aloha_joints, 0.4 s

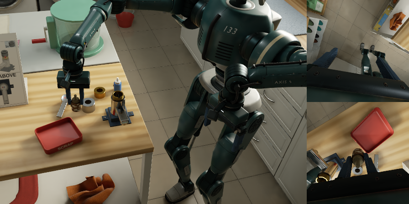R joints 97 26 -113 63 -74 72 -26, 595 -187 154, 4 5 -100, 87 -50 1, 33. L joints -18 121 24 125 117 -76 43, 346 305 287, 0 0 -100, 0 -100 0, 110. Torso joints 479. Base. Camera 950 747 1023, -46 -59 -66, -82 56 7
[-0.308, 2.114, 0.414, 2.175, 2.034, -1.330, 0.744, 1.00, 1.696, 0.446, -1.973, 1.106, -1.288, 1.260, -0.451, 0.30, 0.479, 0.000, 0.000, 0.000]

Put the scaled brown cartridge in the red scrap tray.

[-0.307, 2.113, 0.414, 2.176, 2.034, -1.330, 0.745, 1.00, 1.536, 0.259, -1.997, 0.708, -1.286, 1.171, -0.029, 0.19, 0.479, 0.000, 0.000, 0.000]
